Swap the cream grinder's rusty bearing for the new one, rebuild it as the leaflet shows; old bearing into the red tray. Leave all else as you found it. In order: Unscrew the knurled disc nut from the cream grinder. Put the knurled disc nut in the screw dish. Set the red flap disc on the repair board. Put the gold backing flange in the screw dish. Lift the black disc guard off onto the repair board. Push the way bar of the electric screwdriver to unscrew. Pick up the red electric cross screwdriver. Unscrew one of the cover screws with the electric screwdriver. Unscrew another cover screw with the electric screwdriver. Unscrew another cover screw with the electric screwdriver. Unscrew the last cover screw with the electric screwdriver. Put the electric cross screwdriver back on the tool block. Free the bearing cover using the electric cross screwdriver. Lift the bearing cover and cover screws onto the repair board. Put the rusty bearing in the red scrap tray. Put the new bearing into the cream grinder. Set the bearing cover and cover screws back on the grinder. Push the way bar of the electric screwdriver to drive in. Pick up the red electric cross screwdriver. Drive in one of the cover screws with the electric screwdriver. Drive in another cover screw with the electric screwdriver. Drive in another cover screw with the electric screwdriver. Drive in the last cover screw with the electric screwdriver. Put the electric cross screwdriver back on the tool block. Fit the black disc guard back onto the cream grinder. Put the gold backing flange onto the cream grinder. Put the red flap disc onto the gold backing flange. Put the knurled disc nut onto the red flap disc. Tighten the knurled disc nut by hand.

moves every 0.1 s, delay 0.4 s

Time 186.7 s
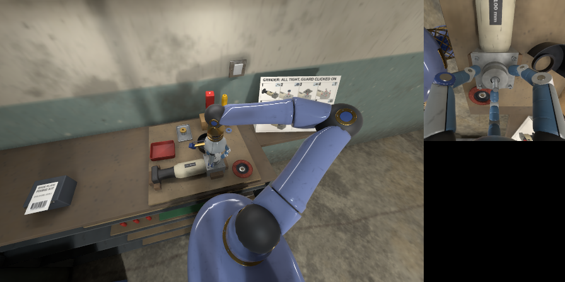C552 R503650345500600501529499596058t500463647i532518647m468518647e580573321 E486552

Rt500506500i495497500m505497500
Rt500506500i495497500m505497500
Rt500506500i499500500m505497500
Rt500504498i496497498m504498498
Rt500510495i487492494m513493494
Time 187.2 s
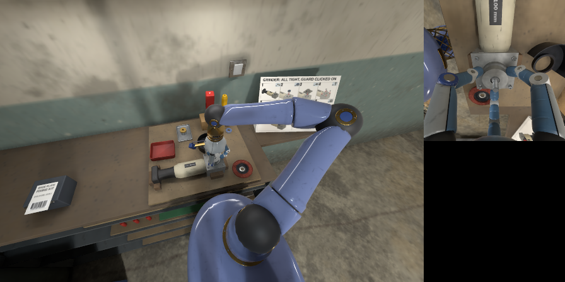C552 R503650345500600501529499596046t500470647i527516647m473516647e580573321 E486552

Rt500513494i481489492m517490492
Ri482490493m516491493
hold
Ri483490493m515492494
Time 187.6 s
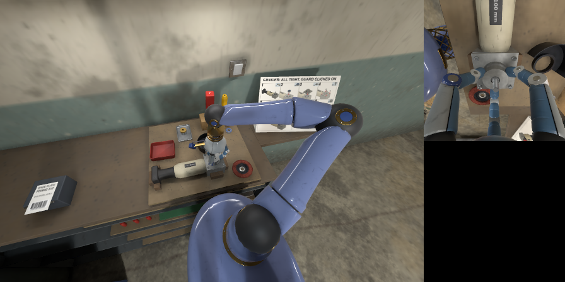C552 R503650345500600501529499596040t500473647i526515647m476514647e580573321 E486552

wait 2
R500498500
R500497500
R500496500
R500496500
R500495500i483489493m516493494
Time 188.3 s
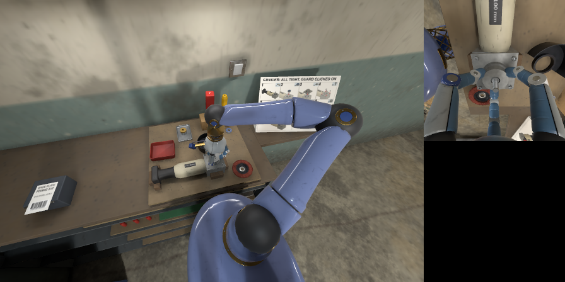C552 R503650345500600501529499596039t500474646i525515646m476513646e580573321 E486552

R500500500t500514494i481488491m518492492
Rt500514495
hold
hold
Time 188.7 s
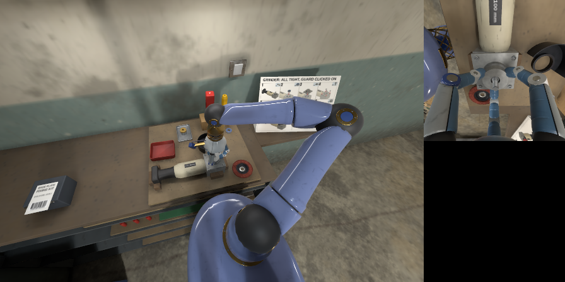C552 R503649345501600501529499596039t500474646i525515647m477513646e580572321 E486552

hold
hold
R500498500t500512495i483489492m516493493
R500497500
hold
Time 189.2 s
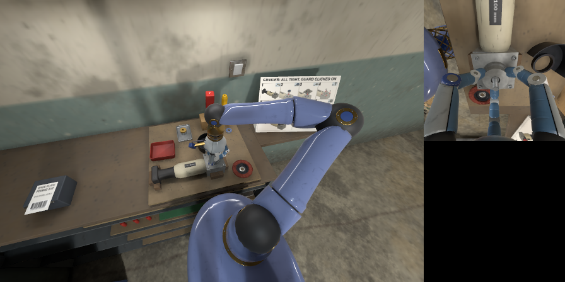C552 R503650345500600501529499596039t500474646i526515647m477513646e579572321 E486552

R500497500t500514495i480488491m518492492
Rt500516494i478487490m520491491
Rt500517493i476486488m522490489
hold
hold
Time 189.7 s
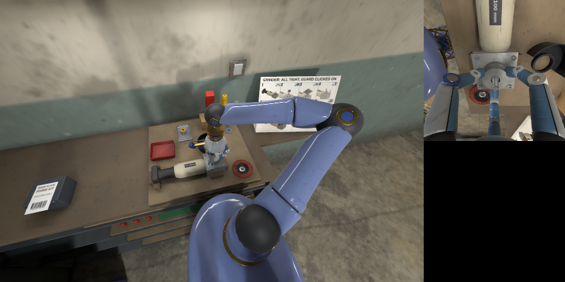C552 R503649345501600500529499596039t500474646i526515647m477513646e579572321 E486552

hold
R500498499500501500500
R500498500500502501500
R500498500500502501500
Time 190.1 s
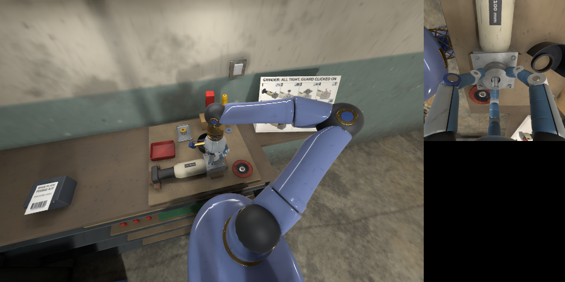C552 R503649345501600500529499596039t500474646i526515647m477514646e579572321 E486552

R500498500501502500500
hold
hold
hold
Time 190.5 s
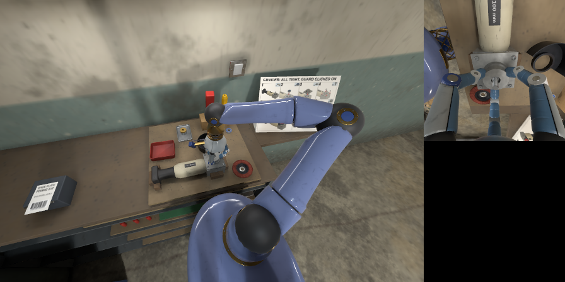C552 R503649345500600500532500595038t500475646i526515647m478514646e580572320 E486552

R500499499500502500500t500511496i483489492m515493493
R500500499500504500500
Ri482489491
R500499500i480489491m516492493
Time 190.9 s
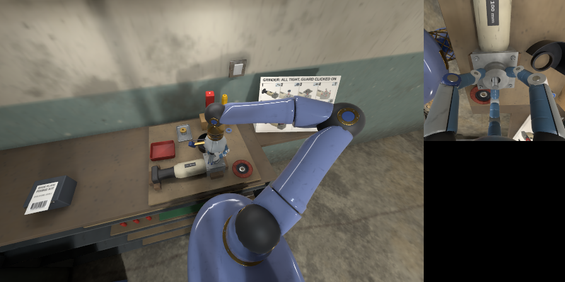C552 R503649345500600501533499594038t500475646i526515647m478514646e579571320 E486552

R500498500500497500500i481490492m515493494
R500498500500495500500
R500499500500496500500t501511496
R500499500
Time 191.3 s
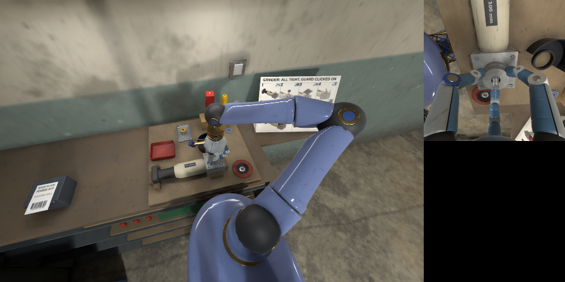C552 R503649345500600501535499594039t500474646i526515647m478514646e579570320 E486552

R500499500500502500500
R500499500500504500500
Re501501501
R500498500t501511496
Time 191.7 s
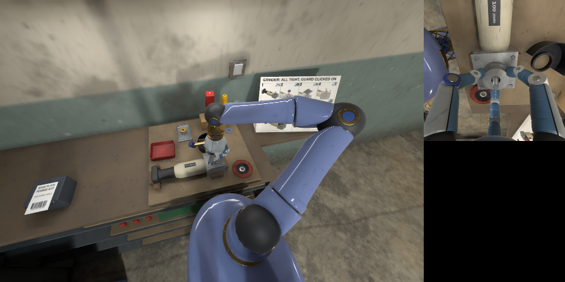C552 R503648345500600501531499595039t500474646i526515647m478514646e579571320 E486552

Rt501511496i481490491
Rt501511496
Rt501511496
hold
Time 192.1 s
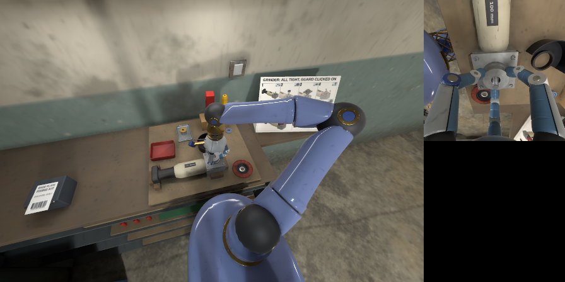C552 R503648345500600501534499594039t500474646i526515647m478514646e579571320 E486552

hold
R500495500
R500490500
R501485500
R501481500t501511496i479489491m516492493
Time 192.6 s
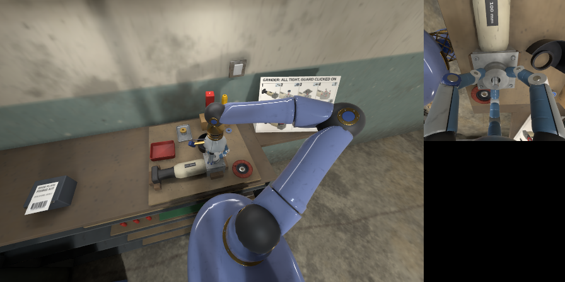C552 R503648345500600501534499594039t500474646i526515646m477514646e579571320 E486552

R500478500t501513495i477488489m518491491e500496495
R499477500t501515494i476487488m520489490e500497496
R500477500t501516493i475486487m522489489e499495495
R502478502t501516493e500494495
